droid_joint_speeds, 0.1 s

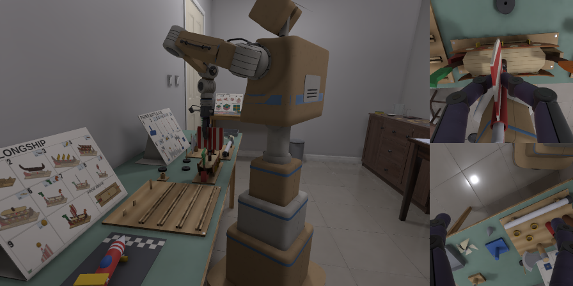R joints 144 52 -131 127 -75 26 67, 307 -352 314, 0 0 -100, 0 100 0, 126, tips 0 -74 146, 0 74 147. L joints 109 12 -118 118 -62 6 -50, 306 147 175, -2 3 -100, 46 -89 -4, 0, tips 0 5 145, 0 -8 146. Torso joints 534. Base. Camera -410 967 423, 61 -75 -25, -78 -63 2

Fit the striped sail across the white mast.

[0.00, 0.00, 0.00, 0.00, 0.00, 0.00, 0.00, 0.00, 0.000, 0.000, 0.000, 0.000, 0.000, 0.000, 0.00, 0.00, 0.00, 0.00, 0.00, 0.00, 0.00, 1.00, 0.000, 0.000, 0.000, 0.000, 0.000, 0.000, 0.000, 0.000, 0.000, 0.00]
